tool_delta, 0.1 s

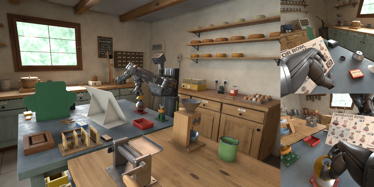R 10 329 1488, 45 81 -38, -65 0 -76, 19, tips 13 17 91, 14 60 92, 5 37 56, -8 35 50, -18 34 45. L -178 209 1454, -16 81 57, 97 0 26, 25, tips 13 -13 90, 14 -66 91, 5 -37 62, -8 -34 55, -18 -33 50. Base. Camera 491, 0 20 98, 100 -2 0

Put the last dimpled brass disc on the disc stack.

R481499526500500500497t500501499i500497499m500500500r500500500l500501499 L500500500t500500500m500500499r500500500l500500500 B500500500
